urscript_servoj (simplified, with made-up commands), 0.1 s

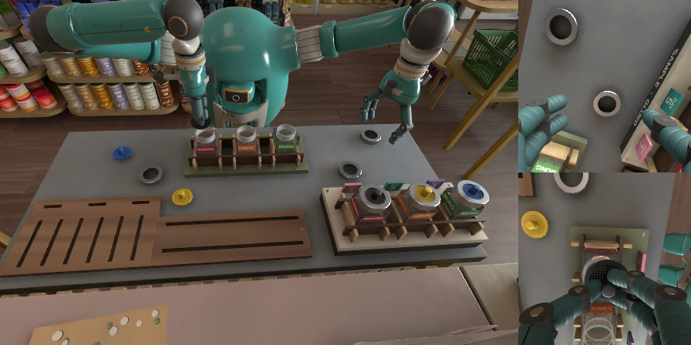R joints 134 65 -74 108 123 -99 -107, 396 -112 155, -4 0 -100, -100 -8 4, 4, tips 0 -10 144, 12 11 146, -12 11 146. L joints 137 91 -91 100 -65 103 57, 453 337 154, 0 -1 -100, 95 32 0, 77, tips 0 48 145, 12 -47 147, -12 -47 147. Torso joints 419. Base. Camera 941 -35 595, -63 9 -77, 10 99 4
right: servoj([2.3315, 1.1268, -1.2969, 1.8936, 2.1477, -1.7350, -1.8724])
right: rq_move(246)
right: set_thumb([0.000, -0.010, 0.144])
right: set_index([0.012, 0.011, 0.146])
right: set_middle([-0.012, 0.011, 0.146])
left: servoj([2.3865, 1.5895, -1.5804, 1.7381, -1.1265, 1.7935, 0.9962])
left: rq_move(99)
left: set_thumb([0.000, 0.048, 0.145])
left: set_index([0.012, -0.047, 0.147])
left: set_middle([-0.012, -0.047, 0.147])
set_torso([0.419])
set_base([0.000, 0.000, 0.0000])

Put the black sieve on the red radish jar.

right: servoj([2.3073, 1.1040, -1.3032, 1.8989, 2.1202, -1.7077, -1.8629])
right: rq_move(255)
right: set_thumb([0.000, -0.003, 0.141])
right: set_index([0.012, 0.005, 0.144])
right: set_middle([-0.012, 0.004, 0.144])
left: servoj([2.3866, 1.5898, -1.5803, 1.7388, -1.1257, 1.7934, 0.9967])
left: rq_move(97)
left: set_index([0.012, -0.048, 0.147])
left: set_middle([-0.012, -0.048, 0.146])
